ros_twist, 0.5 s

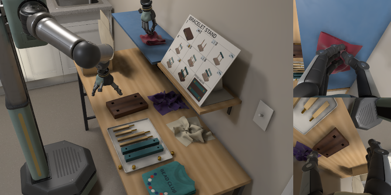R 360 -248 206, 13 22 -97, -88 48 0, 126, tips 0 -76 145, 23 74 147, 0 74 147, -23 74 147. L 747 56 380, 20 0 -98, 97 17 19, 0, tips 0 7 146, 23 -2 146, 0 -11 149, -23 -1 146. Base. Camera 67 -1433 1113, 32 72 -61, 92 -39 3

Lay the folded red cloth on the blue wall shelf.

right_twist: {linear: {x: 0.000, y: 0.000, z: 0.000}, angular: {x: 0.00, y: 0.00, z: 0.00}}
right_gripper: {position: 0.126}
right_thumb: {thumb_x: 0.000, thumb_y: 0.000, thumb_z: 0.000}
right_index: {index_x: 0.000, index_y: 0.000, index_z: 0.000}
right_middle: {middle_x: 0.000, middle_y: 0.000, middle_z: 0.000}
right_ring: {ring_x: 0.000, ring_y: 0.000, ring_z: 0.000}
left_twist: {linear: {x: -0.029, y: -0.007, z: 0.028}, angular: {x: 0.00, y: -0.10, z: 0.00}}
left_gripper: {position: 0.000}
left_thumb: {thumb_x: 0.000, thumb_y: 0.000, thumb_z: 0.000}
left_index: {index_x: 0.000, index_y: 0.000, index_z: 0.000}
left_middle: {middle_x: 0.000, middle_y: 0.000, middle_z: 0.000}
left_ring: {ring_x: 0.000, ring_y: 0.000, ring_z: 0.000}
cmd_vel: {linear: {x: 0.000, y: 0.000}, angular: {z: 0.000}}
